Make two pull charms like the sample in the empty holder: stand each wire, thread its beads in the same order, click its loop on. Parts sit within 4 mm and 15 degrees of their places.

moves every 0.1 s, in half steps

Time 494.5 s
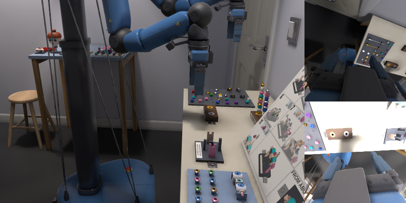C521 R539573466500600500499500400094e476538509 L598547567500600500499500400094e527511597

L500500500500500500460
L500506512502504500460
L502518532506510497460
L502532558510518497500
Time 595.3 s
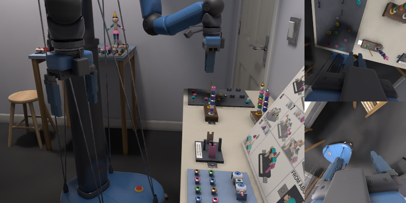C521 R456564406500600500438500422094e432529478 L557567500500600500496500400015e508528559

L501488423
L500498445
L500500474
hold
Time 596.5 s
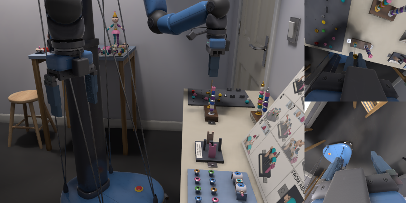C521 R456564406500600500438500422094e432529478 L558568487500600500496500400015e512526551

L500518502
L500518500
L500524500
L500536500
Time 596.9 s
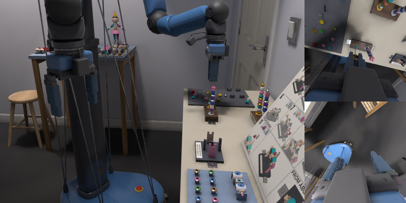C521 R456564406500600500438500422094e432529478 L558572488500600500496500400015e511526552

L500550500
L500564500
L500560500
L500546500
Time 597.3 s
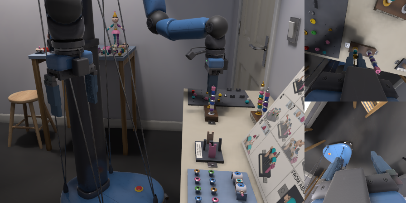C521 R456564406500600500438500422094e432529478 L558585487500600500496500400015e511526552

L500526500500500500511
L498510500
hold
hold
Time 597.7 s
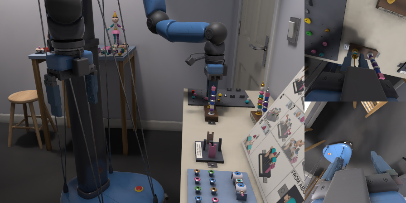C521 R456564406500600500438500422094e432529478 L558589487500600500496500400026e511526552

L500498502
hold
hold
hold
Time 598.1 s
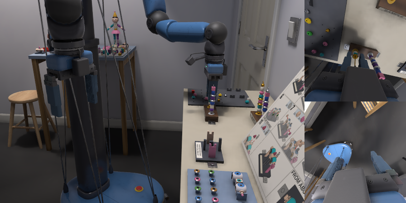C521 R456564406500600500438500422094e432529478 L558588488500600500496500400026e511526552

L500474500
L500446500
L500422500
L498410502500502500500
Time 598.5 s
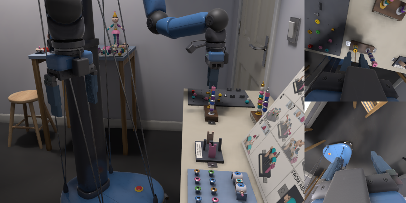C521 R456564406500600500438500422094e432529478 L558575488500600500496500400026e511526552

L496424515500512500500
L495450533500522500500
L490478558502538500500
L486498575502552500500
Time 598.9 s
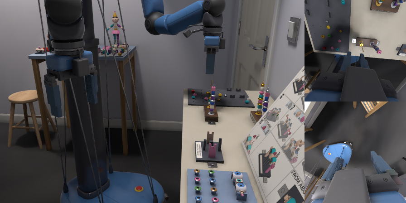C521 R456564406500600500438500422094e432529478 L556566497501600500474500404026e509527556

L483512581500558500500
L485522581500560500500
L486532575502562500500
L487542566502564500500
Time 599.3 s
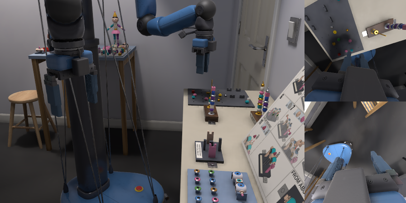C521 R456564406500600500438500422094e432529478 L553572514501600500433500426026e500530569

L490552558500562500500
L491562552500562500500
L490570548502560500500
L491572540502556500500
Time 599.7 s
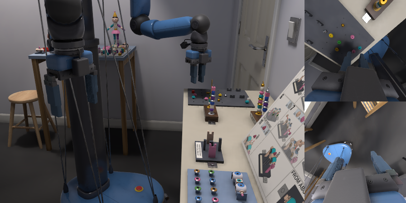C521 R456564406500600500438500422094e432529478 L550586525500600500407500463026e491530577

L496564527500540500500
L498550514500524500500
L497528506
L498508502
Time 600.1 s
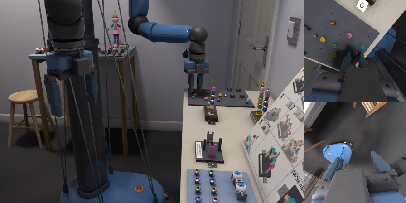C521 R456564406500600500438500422094e432529478 L550595528500600500402500478026e489530579

hold
hold
L500510500
L502522500
L502526500500502500500
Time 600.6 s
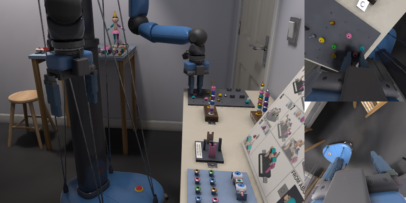C521 R456564406500600500438500422094e432529478 L550598528500600500402500478026e489530579

L500522500
L498514500
hold
hold
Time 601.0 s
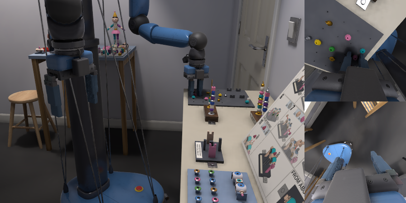C521 R456564406500600500438500422094e432529478 L550601528500600500402500479026e490530579

L500498500500500500474
hold
hold
hold
hold
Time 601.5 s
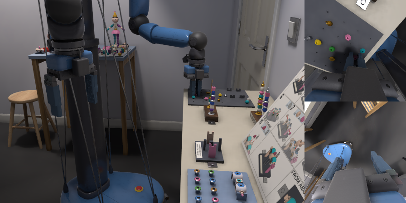C521 R456564406500600500438500422094e432529478 L550601528500600500402500479014e490530579

hold
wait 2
L500478498
L501454492
L506440471
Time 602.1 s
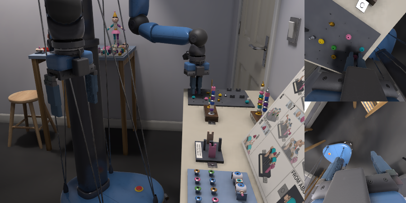C521 R456564406500600500438500422094e432529478 L550596527500600500402500479013e490530579

L511432448
L513426432
L512424426
L514422423
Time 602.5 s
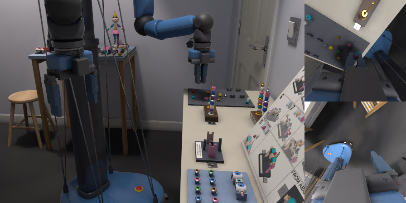C521 R456564406500600500438500422094e432529478 L552582516501600500402501479013e498530571

L516426423498498500500
L515440417
L516456413
L514478423
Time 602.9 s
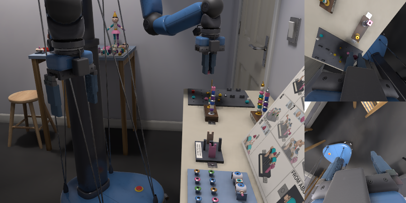C521 R456564406500600500438500422094e432529478 L556567495500600500402500478013e509527557

L510494442
L506500471
L501500492
hold
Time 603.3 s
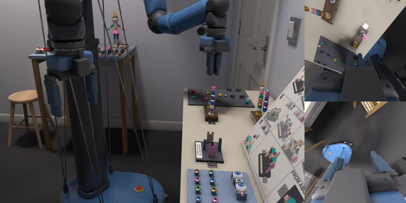C521 R456564405500600500438500421094e432529478 L558566487500600500402500478013e512526551

hold
hold
hold
L500506500
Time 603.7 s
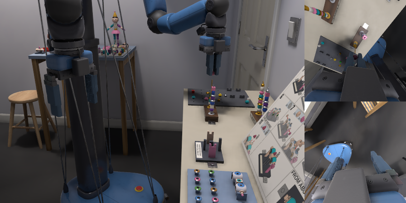C521 R456564406500600500438500422094e432529478 L557566487500600499402500478013e512526551

L500512502
L500514502
L500514500
L500514500
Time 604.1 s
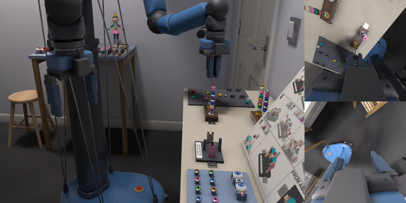C521 R456564406500600500438500422094e432529478 L557569487500600500402500478013e511526551

L500518500
L500530500
L500542500
L500552500
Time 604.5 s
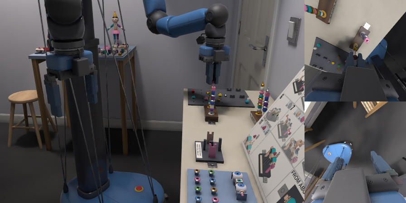C521 R456564406500600500438500422094e432529478 L558576487500600500402500478013e511526552

L500558502
L500548502500500500500
L500532500500500500511
L500516500
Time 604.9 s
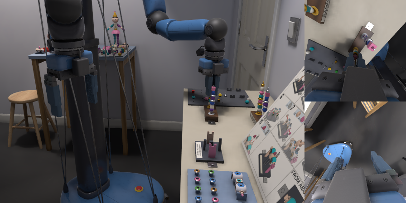C521 R456564406500600500438500422094e432529478 L558586487500600500402500478013e511526552

hold
hold
hold
hold
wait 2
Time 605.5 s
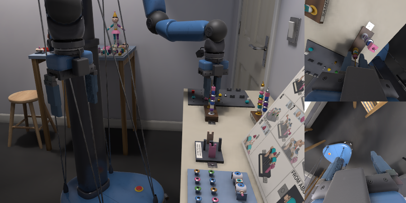C521 R456564406500600500438500422094e432529478 L558587488500600500402500478024e511526552

L500478500
L500454500
L500432500
L499422504500498500500
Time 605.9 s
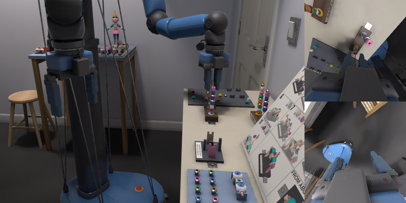C521 R456564406500600500438500422094e432529478 L558578488500600500402500478024e511526552

L502434516500490500500
L504458532500482500500
L509486553500470502500
L512506569500460502500
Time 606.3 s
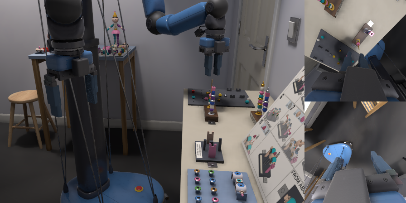C521 R456564406500600500438500422094e432529478 L559568494500600499406500465024e510527556

L513524581502452500500
L514534585502446500500
L514542583500444500500
L513550581500444500500
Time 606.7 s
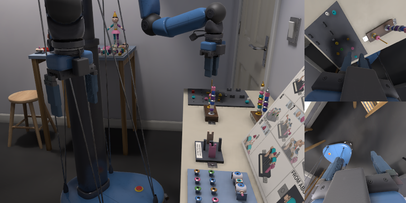C521 R456564406500600500438500421094e432529478 L561574510500600500424500435024e504529566

L513554581502444500500
L513556579502446500500
L512554575500448498500
L512550569500452498500
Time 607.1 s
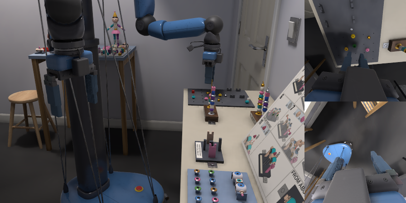C521 R456564406500600500438500422094e432529478 L564586528499600500457500410024e497530573

L509546549500466500500
L504538526502482500500
L501520510
L500506502
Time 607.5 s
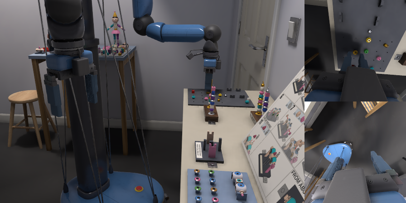C521 R456564406500600500438500422094e432529478 L566595537500600500478500402024e495530574

hold
hold
L500510500
L500522500
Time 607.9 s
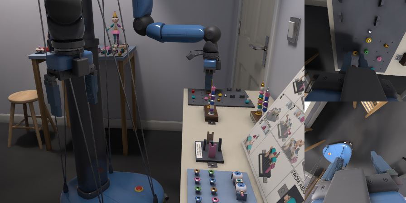C521 R456564406500600500438500422094e432529478 L566596537500600500478500402024e495530574

L502526498
L502524498
L500514500
hold
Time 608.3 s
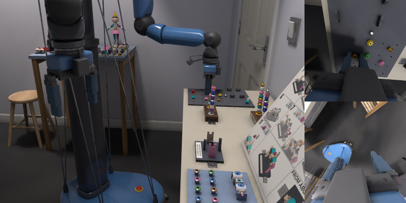C521 R456564406500600500438500422094e432529478 L566601537500600500478500403024e496530573

hold
L498498500498498500475
hold
L500500500500500500500
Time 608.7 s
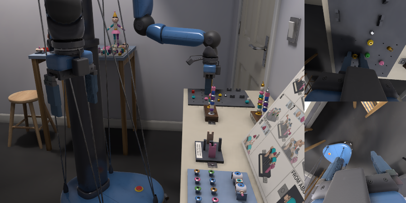C521 R456564406500600500438500422094e432529478 L566601537500600500479500402024e496530574

hold
hold
hold
hold
hold
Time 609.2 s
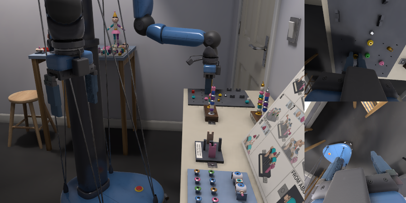C521 R456564406500600500438500422094e432529478 L566601537500600500478500402015e496530574

L500478498
L499456492
L494446473
L491444451
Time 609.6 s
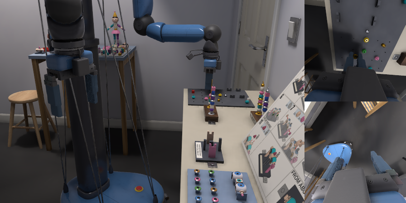C521 R456564406500600500438500422094e432529478 L566595535500600500478500402015e496530574

L489438435
L488434425
L487432423
L487432423
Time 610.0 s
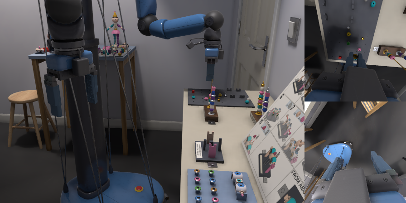C521 R456564406500600500438500422094e432529478 L563579518500600500478500402015e501530569

L487434421
L486440417
L484458411
L483474409
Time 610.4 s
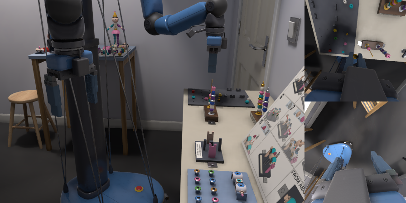C521 R456564406500600500438500422094e432529478 L560567500500600500478500402015e509528558

L488488425
L490498445
L494502473
L499500494
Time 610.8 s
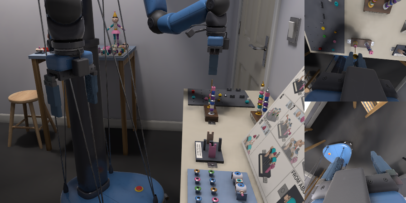C521 R456564405500600500438500422094e432529478 L557565487500600500478500402015e512525550

L500498502
hold
hold
hold
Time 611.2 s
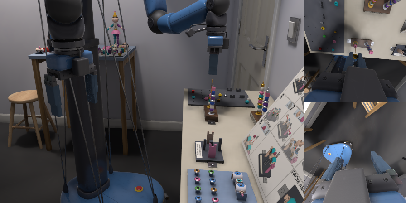C521 R456564406500600500438500422094e432529478 L557565488500600500478500402015e512525551

L500508500
L498516502
L498520502
L500520500
